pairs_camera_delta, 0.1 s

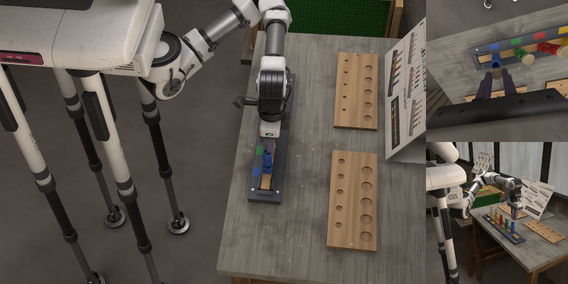R 152 4 1673, 7 62 78, 15 -78 60, 23. Base. Camera 2352, -7 -62 -78

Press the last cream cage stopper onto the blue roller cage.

position x=-6 y=+3 z=+5 grip=-10
